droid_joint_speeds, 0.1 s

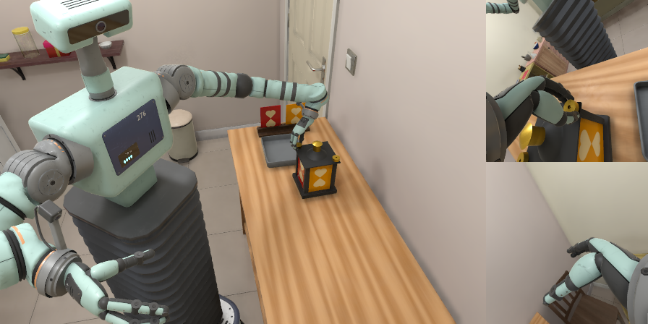R joints 3 77 25 127 -132 56 -86, 447 -340 582, 61 74 -27, 77 -63 1, 81, tips 13 -10 103, 18 89 104, 3 90 105. L joints 12 64 -6 59 142 -128 -75, 307 545 177, 0 0 -100, 17 98 0, 21, tips 13 -23 104, 20 -55 105, 6 -58 105. Torso joints 427. Base. Camera 709 -501 1008, -41 65 -63, 87 49 -6

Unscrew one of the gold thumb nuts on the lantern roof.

[-0.01, 0.00, 0.01, 0.01, 0.00, 0.00, 0.00, 0.00, 0.000, 0.000, 0.000, 0.000, 0.000, 0.000, 0.000, 0.000, 0.000, -0.70, 0.06, 0.54, 0.53, -0.39, 1.31, 0.71, 0.92, 0.000, 0.000, 0.000, 0.000, 0.000, 0.000, 0.000, 0.000, 0.000, 0.000, 0.000, 0.000, 0.00]
